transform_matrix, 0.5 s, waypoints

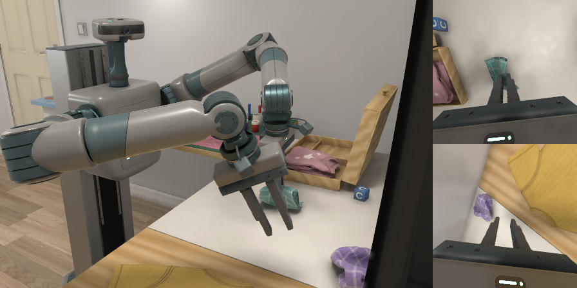R 740 -278 146, 30 31 -90, -84 -36 -40, 32. L 624 9 83, 0 14 -99, -1 -99 -14, 10. Base. Camera 980 -897 549, -49 80 -33, 85 52 -1
right matrix: 0.448 -0.842 0.300 0.740 -0.882 -0.360 0.305 -0.278 -0.149 -0.401 -0.904 0.146; gripper: 0.032
left matrix: 1.000 -0.015 0.002 0.624 -0.015 -0.989 0.144 0.009 0.000 -0.144 -0.990 0.083; gripper: 0.010
base: 0.000 0.000 0.000

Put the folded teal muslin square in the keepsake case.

left matrix: 0.918 -0.384 0.098 0.635 -0.396 -0.894 0.208 0.147 0.008 -0.230 -0.973 0.187; gripper: 0.005
